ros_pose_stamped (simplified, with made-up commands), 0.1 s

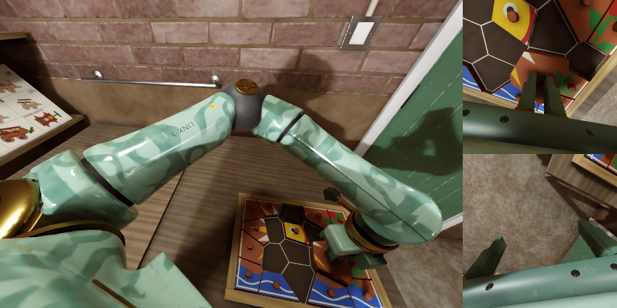R 402 -364 999, 1 1 -100, 42 91 1, 110. L 410 -78 865, 0 0 -100, 66 -75 0, 13. Base. Head 37 42. Camera 173 50 1286, 59 45 -67, 60 -80 0
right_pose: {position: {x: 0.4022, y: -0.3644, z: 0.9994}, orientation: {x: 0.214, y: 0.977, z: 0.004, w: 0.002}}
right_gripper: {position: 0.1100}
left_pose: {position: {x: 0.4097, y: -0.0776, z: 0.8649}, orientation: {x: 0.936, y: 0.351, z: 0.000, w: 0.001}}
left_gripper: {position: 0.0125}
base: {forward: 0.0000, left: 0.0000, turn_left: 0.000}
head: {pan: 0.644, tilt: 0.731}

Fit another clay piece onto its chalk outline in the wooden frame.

right_pose: {position: {x: 0.4021, y: -0.3642, z: 0.9996}, orientation: {x: 0.214, y: 0.977, z: 0.004, w: 0.002}}
left_pose: {position: {x: 0.4103, y: -0.0782, z: 0.8603}, orientation: {x: 0.936, y: 0.351, z: 0.000, w: 0.002}}
left_gripper: {position: 0.0004}
